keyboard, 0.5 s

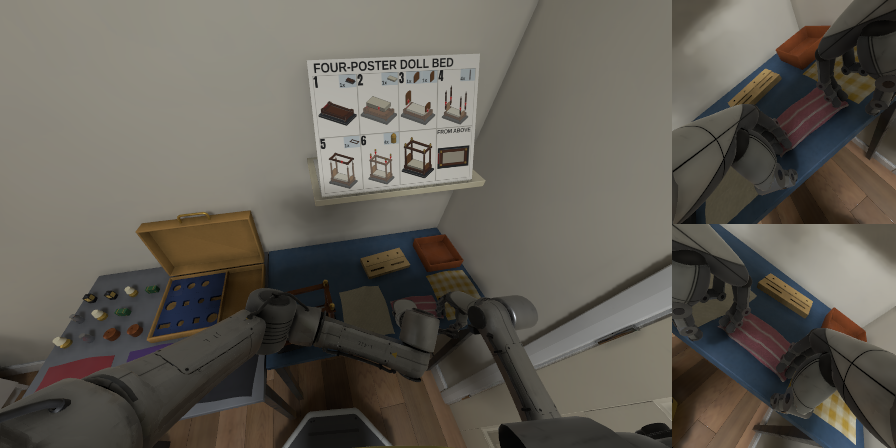R 362 749 304, -5 99 -14, -30 12 95, 33, tips 15 26 134, 26 75 136, 7 75 135, -11 43 71. L 225 751 283, 9 99 -12, 0 -12 -99, 32, tips 15 -26 134, 26 -75 135, 6 -75 135, -11 -43 72. Base. Head -4 45. Camera 785, 0 71 71, 100 0 0

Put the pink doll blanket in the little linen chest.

R> a1 r9 w3 i1 q3 l1 z2 index 0 2 0 middle 0 2 0 L> a2 r16 s1 i1 e1 j1
